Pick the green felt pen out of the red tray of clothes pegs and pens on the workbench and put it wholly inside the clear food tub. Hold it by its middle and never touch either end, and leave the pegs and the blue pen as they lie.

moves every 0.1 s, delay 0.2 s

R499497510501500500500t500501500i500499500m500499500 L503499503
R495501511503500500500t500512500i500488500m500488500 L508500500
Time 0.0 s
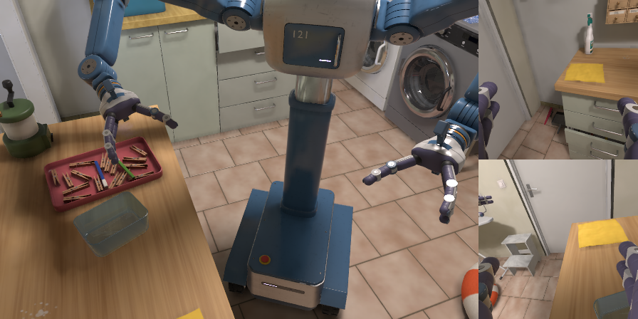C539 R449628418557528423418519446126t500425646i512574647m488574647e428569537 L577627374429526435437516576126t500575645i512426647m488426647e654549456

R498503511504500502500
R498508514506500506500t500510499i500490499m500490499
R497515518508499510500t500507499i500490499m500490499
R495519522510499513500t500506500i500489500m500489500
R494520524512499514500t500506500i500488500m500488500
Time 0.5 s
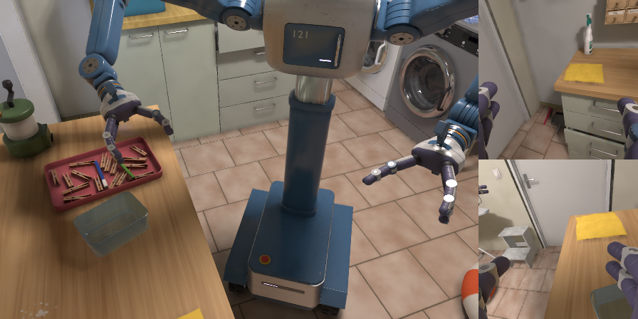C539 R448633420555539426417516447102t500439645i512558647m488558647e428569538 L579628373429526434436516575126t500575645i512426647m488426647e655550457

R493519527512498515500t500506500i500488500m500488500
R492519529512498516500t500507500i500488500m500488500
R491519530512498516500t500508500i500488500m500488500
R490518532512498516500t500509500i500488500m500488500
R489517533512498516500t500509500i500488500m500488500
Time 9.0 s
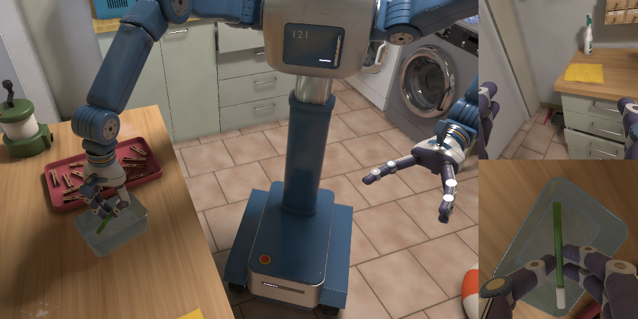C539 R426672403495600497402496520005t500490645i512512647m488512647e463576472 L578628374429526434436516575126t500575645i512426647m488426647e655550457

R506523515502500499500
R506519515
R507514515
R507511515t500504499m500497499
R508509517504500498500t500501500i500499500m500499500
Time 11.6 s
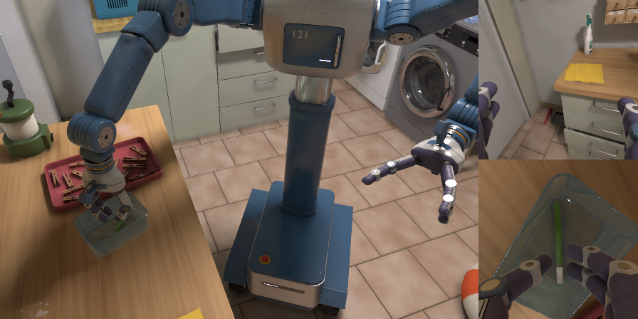C539 R426666403495600495402496520016t500483645i512516647m488516647e463569474 L578628373429526434436516575126t500575645i512426647m488426647e655550457

R506474516487500508500t500465500i500534500m500530501
R505475516486500508500t500463500i500533500m500539500
R506479519487501508500t500469500i500529500m500532500
R508481522487501507500t500483500
R511483526489500506500t500493500i500512499m500511498
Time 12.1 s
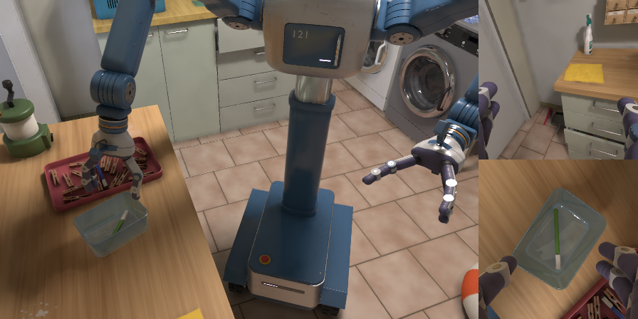C539 R430653409482594471403488521111t500434647i512562648m488563649e462546491 L578627374429526434436516575126t500575645i512426647m488426647e655550457

R513486528492500505500t500495499i500506499
R511491524496500503500m500503499
R507496517t500499499
R504500511
hold
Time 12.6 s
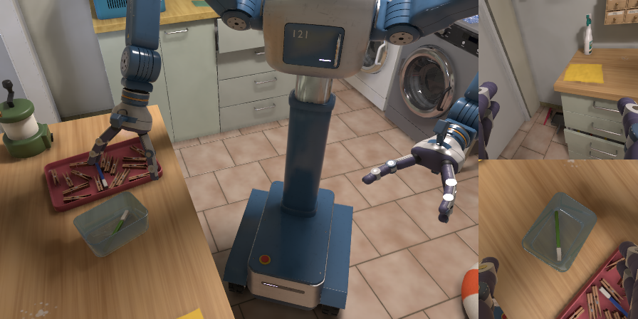C539 R435645418476588459404484522126t500424646i512574647m488574647e459537505 L578627374429526434436516575126t500575645i512426647m488426647e655550457

hold
hold
hold
hold
R500501506
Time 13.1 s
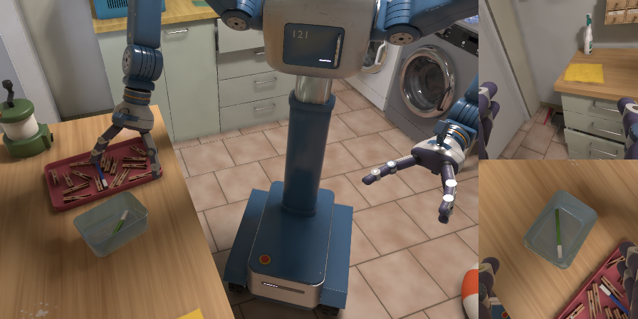C539 R436646418476588460404484522126t500425645i512574647m488574647e459537505 L578627374429526434436516575126t500575645i512426647m488426647e655550457

R499500506
hold
hold
hold
hold
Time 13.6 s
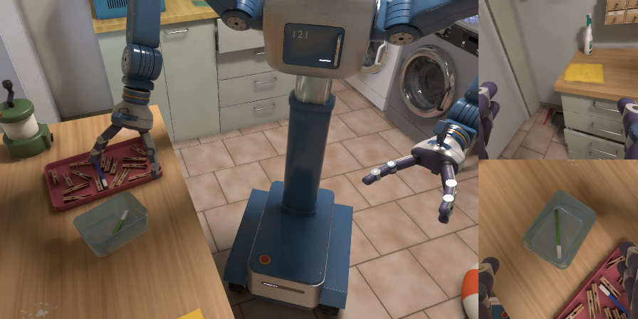C539 R435645418476588460404484522126t500425645i512574647m488574647e459537506 L578628374429526434436516575126t500575645i512426647m488426647e655550457

hold
hold
hold
hold
hold
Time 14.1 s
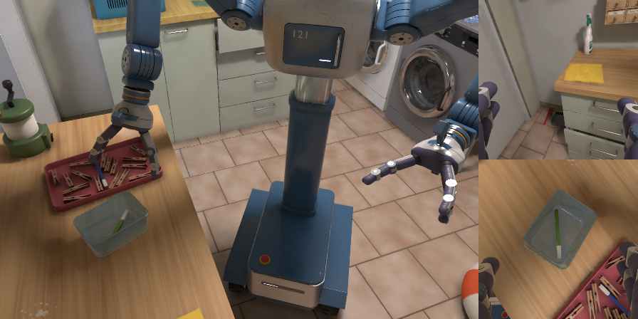C539 R435645418476588460404484522126t500425645i512574647m488574647e459537506 L578628374429526434436516575126t500575645i512426647m488426647e655550457

hold
hold
hold
hold
hold
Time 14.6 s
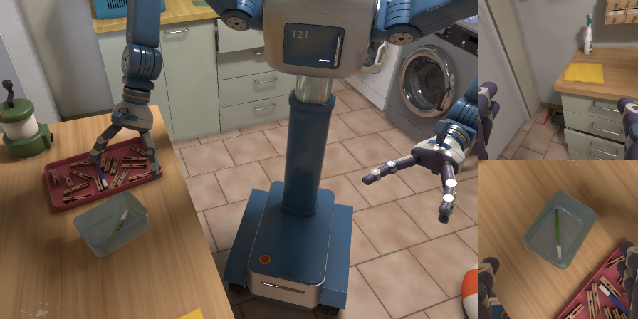C539 R435645418476588460404484522126t500425645i512574647m488574647e459537506 L578628374429526434436516575126t500575645i512426647m488426647e655550457

done
